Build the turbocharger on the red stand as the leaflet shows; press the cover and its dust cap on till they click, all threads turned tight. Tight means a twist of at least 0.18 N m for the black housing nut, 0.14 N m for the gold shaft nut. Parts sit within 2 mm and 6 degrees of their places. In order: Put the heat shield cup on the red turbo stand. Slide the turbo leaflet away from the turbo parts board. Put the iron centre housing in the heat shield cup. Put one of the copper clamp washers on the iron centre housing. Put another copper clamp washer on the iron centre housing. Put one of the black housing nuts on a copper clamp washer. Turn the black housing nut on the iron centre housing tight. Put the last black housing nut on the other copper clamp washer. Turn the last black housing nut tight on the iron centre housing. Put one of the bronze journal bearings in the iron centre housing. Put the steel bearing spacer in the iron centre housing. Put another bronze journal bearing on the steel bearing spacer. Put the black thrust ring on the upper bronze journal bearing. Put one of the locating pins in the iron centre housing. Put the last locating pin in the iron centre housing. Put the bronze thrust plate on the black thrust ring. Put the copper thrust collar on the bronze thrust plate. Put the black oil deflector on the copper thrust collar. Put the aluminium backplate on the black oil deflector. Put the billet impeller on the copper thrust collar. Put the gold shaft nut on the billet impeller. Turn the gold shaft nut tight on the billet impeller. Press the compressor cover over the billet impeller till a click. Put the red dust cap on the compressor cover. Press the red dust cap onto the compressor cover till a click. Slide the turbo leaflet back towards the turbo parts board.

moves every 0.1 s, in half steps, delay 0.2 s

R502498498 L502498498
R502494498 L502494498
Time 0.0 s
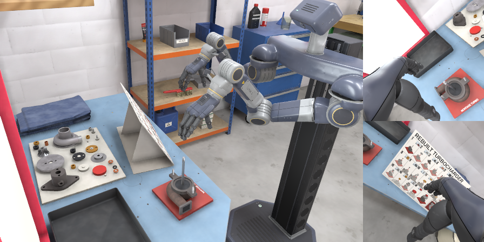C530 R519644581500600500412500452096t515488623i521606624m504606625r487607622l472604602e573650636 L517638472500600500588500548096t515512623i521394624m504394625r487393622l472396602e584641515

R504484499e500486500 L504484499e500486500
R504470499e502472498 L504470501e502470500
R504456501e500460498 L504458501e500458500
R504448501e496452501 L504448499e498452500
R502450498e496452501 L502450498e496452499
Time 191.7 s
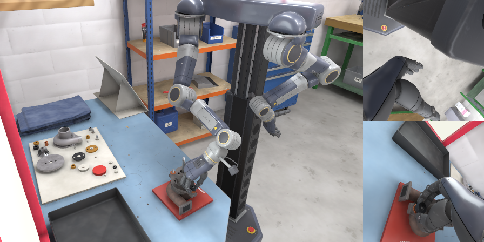C530 R516693459496598519402500480017t513530624i524562625m506561624r490540559l479539554e510628521 L622670551589514543523404482096t515512623i521394624m504394625r487393622l472396602e648603538

Rt505508498m500499500r500501499l500501499
Ri499497499r500501499l500501499
Rt505507499r500502499l500501499
R498498499500500500500t503506499m500499500r500501500
R498498499500498500500t501502500i500499500m500500499
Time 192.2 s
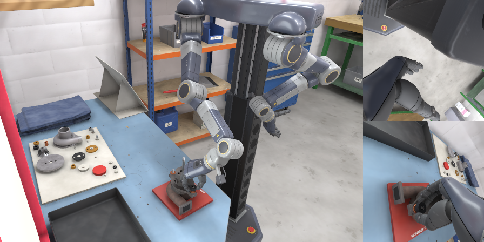C530 R516693459502598520400500509018t514529624i524563625m506562624r490541557l478541551e514624517 L622670551589514543523404482096t515512623i521394624m504394625r487393622l472396602e648603538

R498498499500490500500t499499500i500501500m500501500r500499501l500499501
R498500499500462500500t500498500i500502500m500502500
R500500500498434499500t500497500i500503500m500503501r500499500e449542544
R501500503498412499500m500502500
R503500506500396500500
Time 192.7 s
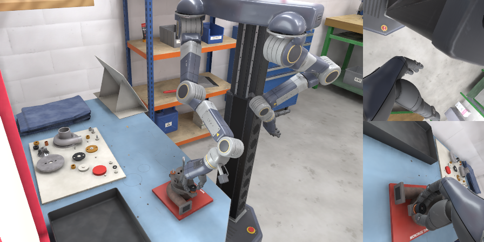C530 R516693459498598520401500488023t514527625i523565625m506564625r490541557l478540552e508629522 L622670550589514543523404482096t515512623i521394624m504394625r487393622l472396602e648603538

R503500506500390500500
R504500505500390500500t500501499m500501500e434538589
R504500505500390500500t500501500m500502501r500498503l501499502
R502498504498392499500t501501500r500499506l501499505e451520587
R501498503498404499500r500500505l501499505
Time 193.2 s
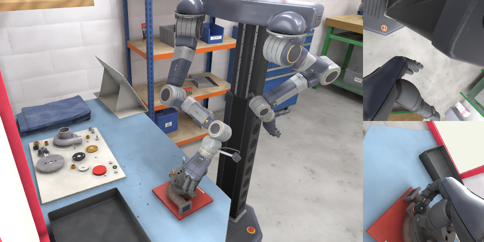C530 R516694459482598509456501410026t514526624i524567626m506565625r490541557l478540552e490640546 L622670551589514543523404482096t515512623i521394624m504394625r487393622l472396602e648603538

R498498503498422499500m500501500r500500503
R498498503498456499500r500500502l500500502
R497500501500486500500r500500502l500500502
hold
Rr500500502l500500502
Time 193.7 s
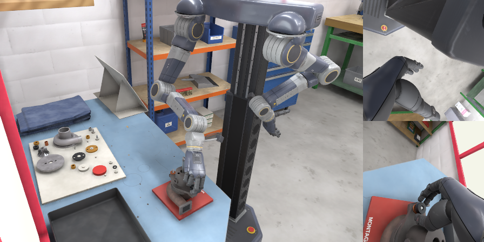C530 R517693459481598495523499403026t515526624i524567626m506567625r490540563l479539558e483641556 L622670551589514543523404482096t515512623i521394624m504394625r487393622l472396602e648603538

Rt500504500i500496500m500496500r500500502
R499498502500504500500t501509498i500495499m500496499r500501501l501500500
R499498502500512500500t500503500i500497500m500497500
R500500500500538500500t501508498i499496499m500497499r500500499
R501500498500566500500t501515496i499493498m500494498r500500497l500500497e531502467
